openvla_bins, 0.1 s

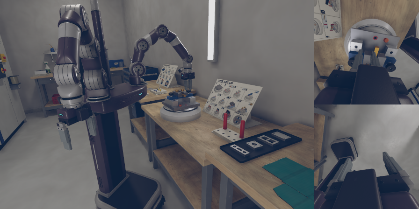R -266 120 614, 6 95 30, -48 30 -83, 94. L 241 -126 1359, 7 95 29, -93 17 -33, 26. Base. Camera 537, -6 -95 -30

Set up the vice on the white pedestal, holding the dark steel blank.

129 128 128 128 128 128 255 144 128 135 128 128 128 70 128 128 128
